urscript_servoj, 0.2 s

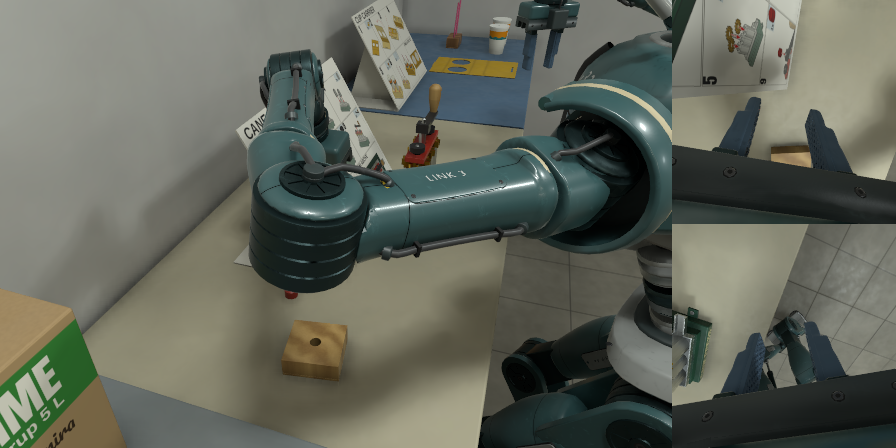R joints 107 73 -82 113 -75 110 -106, 370 -341 250, 1 0 -100, -51 -86 -1, 41. L joints 114 75 -105 119 106 -82 -25, 391 285 172, 8 -23 -97, -93 -37 1, 46. Torso joints 339. Base. Camera -116 742 570, 60 -58 -55, -71 -71 -2
servoj([1.8722, 1.2777, -1.4268, 1.9804, -1.3074, 1.9196, -1.8532]) # right
rq_move(161) # right
servoj([1.9897, 1.3069, -1.8369, 2.0712, 1.8427, -1.4232, -0.4404]) # left
rq_move(149) # left
set_torso([0.339])
set_base([0.000, 0.000, 0.0000])

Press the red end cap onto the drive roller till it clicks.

servoj([1.9344, 1.3307, -1.8503, 1.9568, 1.8019, -1.4383, -0.5900]) # left
